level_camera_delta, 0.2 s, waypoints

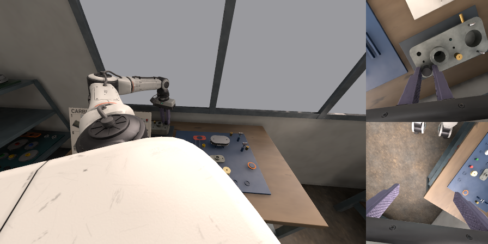R 347 161 45, 0 100 0, -34 0 94, 128. L -113 499 645, 0 100 0, -93 -1 38, 26. Base. Head 70 38. Camera 584, 0 61 79, 100 0 0

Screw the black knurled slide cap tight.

L501500500500496500500 E500500
